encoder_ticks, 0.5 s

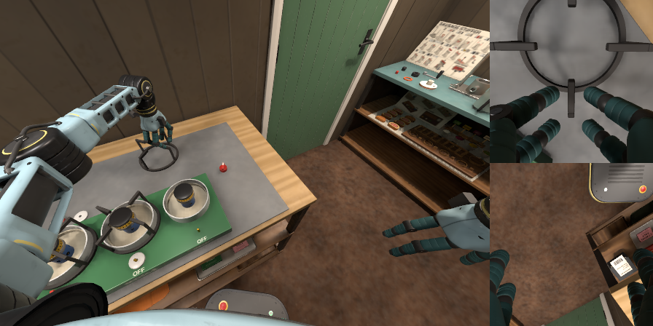R joints 94 108 -84 144 -83 97 127, 274 -348 220, -1 0 -100, 0 100 0, 112, tips 19 -66 131, 19 66 131, -19 66 131, -19 -66 131. L joints 78 38 -77 44 -101 87 -6, 603 387 119, 0 0 -100, 98 -19 0, 22, tips 18 19 131, 19 -19 131, -19 -19 131, -19 19 131. Torso joints 736. Base. Camera 129 8 611, 63 7 -77, 11 -99 0
3115,3273,1090,3687,1105,3147,3491,112,19,-66,131,19,66,131,-19,66,131,-19,-66,131,2933,2486,1174,2551,903,3039,1978,22,18,19,131,19,-19,131,-19,-19,131,-19,19,131,736,0,0,2048

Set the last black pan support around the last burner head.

3115,3273,1090,3687,1105,3147,3490,112,19,-66,131,19,66,131,-19,66,131,-19,-66,131,2904,2473,1173,2525,906,3004,1965,22,18,19,131,19,-19,131,-19,-19,131,-19,19,131,736,0,0,2048
